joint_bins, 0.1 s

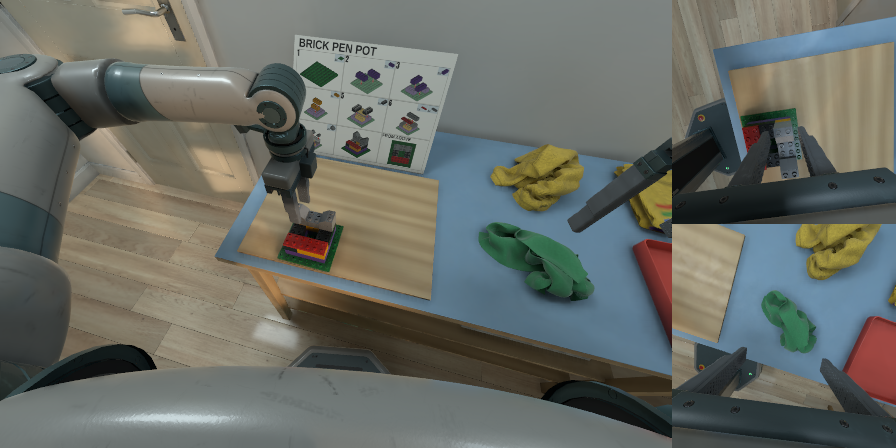R joints 102 83 -78 134 108 -106 54, 369 -419 237, 0 0 -100, 0 -100 0, 128. L joints 87 34 -89 126 87 -91 -10, 469 110 97, 0 0 -100, 98 -21 1, 48. Torso joints 614. Camera 125 3 566, 55 4 -84, 7 -100 0

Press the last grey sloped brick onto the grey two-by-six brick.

128 128 128 128 128 128 128 255 133 133 132 130 136 125 125 96 128
